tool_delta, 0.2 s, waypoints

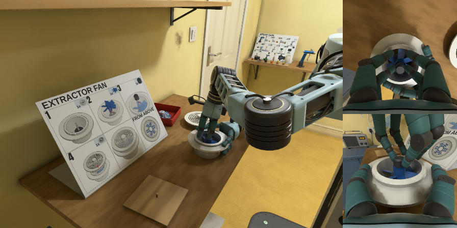R 163 477 734, -81 11 -58, -59 -1 81, 112, tips 20 -68 130, 19 71 129, -19 70 130, -19 -70 129. L 133 439 726, -19 98 3, 17 1 98, 23, tips 19 20 131, 19 -20 131, -19 -16 130, -19 17 130. Base. Camera 520, 1 45 89, 100 -2 0

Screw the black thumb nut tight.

R495500500500499500500t498500500i500499500m500501500r500500500 L496512499484500572499i500500500m500520491r500482492 B500500500
